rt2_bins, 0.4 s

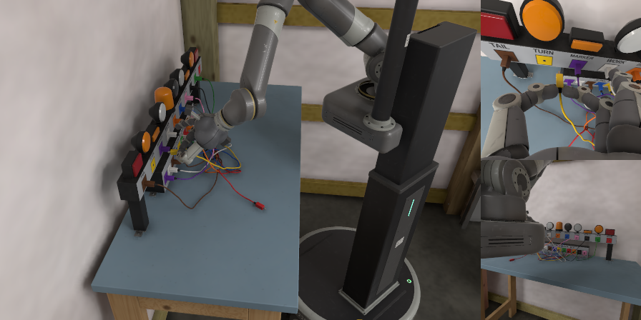R 293 623 1049, 58 47 -67, 70 -71 11, 5, tips 0 -17 159, 30 96 176, 0 12 161, -30 96 176. Base. Camera -620 1118 1778, 63 -50 -60, -62 -78 0

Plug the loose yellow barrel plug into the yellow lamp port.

0 118 159 110 133 125 115 255 128 128 128 128 128 128 128 128 128 128 128 128 128 128 128
